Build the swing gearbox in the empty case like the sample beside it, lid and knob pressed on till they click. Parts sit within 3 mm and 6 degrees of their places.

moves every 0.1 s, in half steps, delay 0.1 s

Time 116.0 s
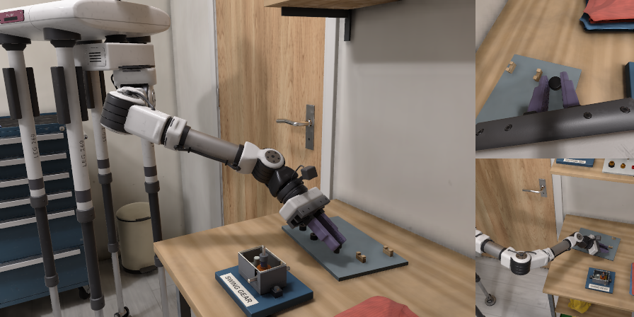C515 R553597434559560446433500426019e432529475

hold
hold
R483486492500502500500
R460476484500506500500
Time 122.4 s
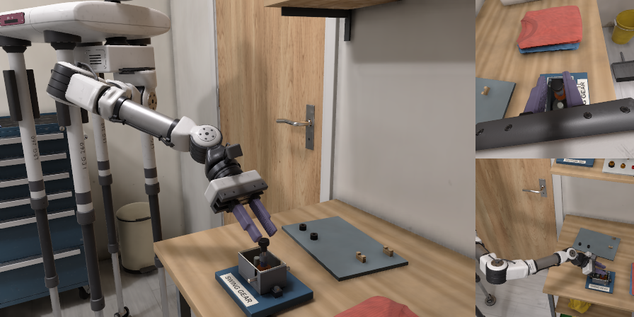C515 R514579411549560437422500438026e403512477

hold
hold
R500500500500500500474
hold
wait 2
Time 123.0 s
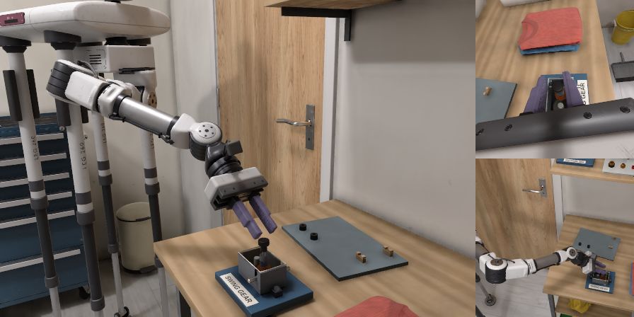C515 R514578411549560437422500438026e403511477

hold
hold
hold
R500506500
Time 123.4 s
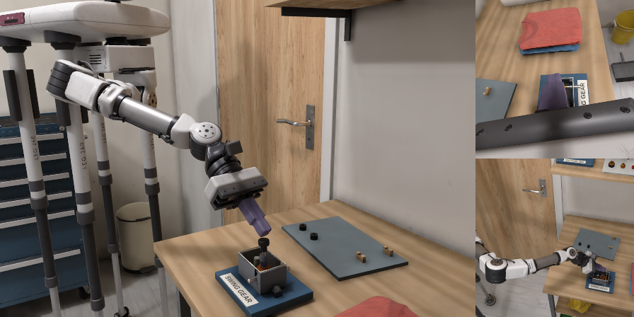C515 R514578411549560437422500438000e403511477

R501510499
R501514499
R500514500
R499514501
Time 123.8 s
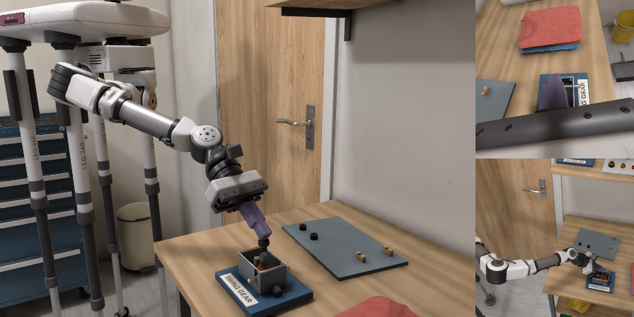C515 R514579410549560437422500438000e404513477

R497518500
R499524499
R499528499
hold
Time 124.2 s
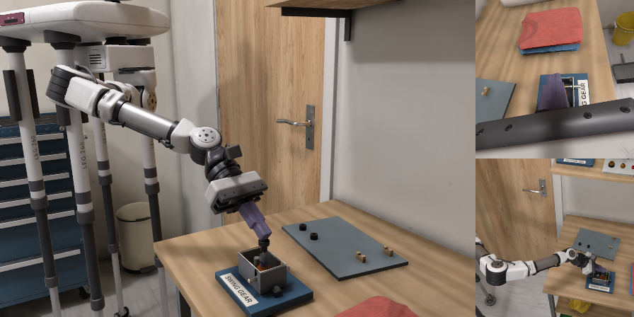C515 R514579410550559436422500438000e403514476

hold
R500534500
R500538500
hold
